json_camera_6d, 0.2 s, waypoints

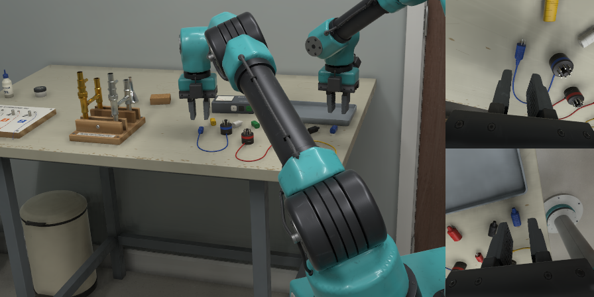R 302 -108 1855, 6 92 39, 92 11 -39, 25. L -60 -93 1874, 5 92 38, 99 -1 -11, 25. Camera 699, -5 -92 -39
{"right": {"position": [0.302, -0.108, 1.855], "rotation": [0.398, -0.381, 0.835, 0.916, 0.108, -0.387], "gripper": 0.025}, "left": {"position": [-0.060, -0.093, 1.874], "rotation": [0.096, -0.387, 0.917, 0.994, -0.012, -0.109], "gripper": 0.025}}

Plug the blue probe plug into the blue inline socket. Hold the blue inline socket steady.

{"right": {"position": [0.302, -0.105, 1.857], "rotation": [0.386, -0.377, 0.842, 0.921, 0.105, -0.375], "gripper": 0.025}, "left": {"position": [-0.060, -0.089, 1.876], "rotation": [0.095, -0.388, 0.917, 0.994, -0.011, -0.108], "gripper": 0.025}}
